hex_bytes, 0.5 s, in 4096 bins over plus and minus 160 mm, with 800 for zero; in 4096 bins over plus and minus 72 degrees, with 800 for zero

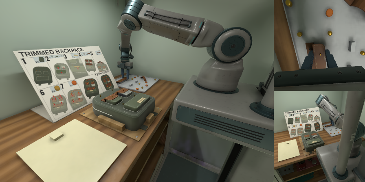R -83 291 928, 0 100 0, 89 0 -46, 32. Base. Camera 324, 1 40 92, 100 -3 0

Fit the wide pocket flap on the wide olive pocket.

7E98B0607800800800CE1800800800
